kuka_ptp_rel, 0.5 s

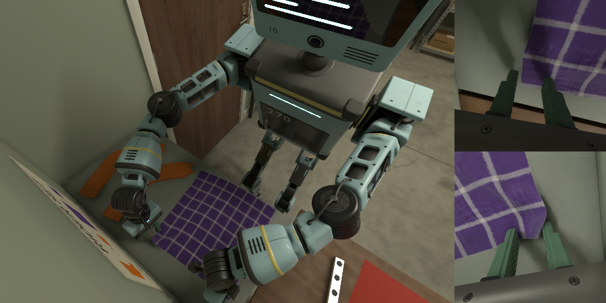R joints 102 23 -93 51 -86 69 -64, 657 -199 824, 6 18 -98, 100 0 6, 30. L joints 110 1 -117 41 -83 73 -48, 648 111 823, 6 18 -98, -100 -1 -7, 30. Torso joints 430. Base. Camera 694 129 1617, -48 -34 -81, -59 81 2

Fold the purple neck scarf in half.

R: PTP_REL {A1 2.38, A2 2.04, A3 -1.29, A4 3.45, A5 -0.61, A6 -5.58, A7 1.54}
R: GRIP(32.7)
L: PTP_REL {A1 1.91, A2 4.73, A3 3.47, A4 4.07, A5 -0.04, A6 -8.07, A7 -0.43}
